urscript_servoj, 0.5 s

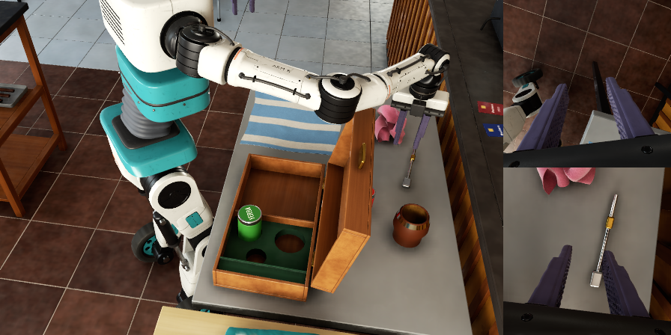R joints 77 53 -79 64 85 -86 -32, 551 -433 94, 2 4 -100, 67 -74 -1, 40. L joints 120 55 -125 105 -75 77 122, 449 299 179, 0 0 -100, 98 -20 0, 50. Torso joints 387. Base. Camera -312 -1118 973, 35 63 -69, 87 -49 0
servoj([1.3430, 0.9268, -1.3741, 1.1186, 1.4762, -1.4962, -0.5527]) # right
rq_move(175) # right
servoj([2.1027, 0.9584, -2.1795, 1.8271, -1.3168, 1.3476, 2.1214]) # left
rq_move(155) # left
set_torso([0.387])
set_base([0.000, 0.000, 0.0000])

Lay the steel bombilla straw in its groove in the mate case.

servoj([1.3570, 0.7866, -1.3867, 0.8408, 1.4407, -1.4958, -0.6341]) # right
servoj([2.1009, 0.9580, -2.1792, 1.8239, -1.3150, 1.3474, 2.1184]) # left
set_base([0.000, 0.000, -0.0003])
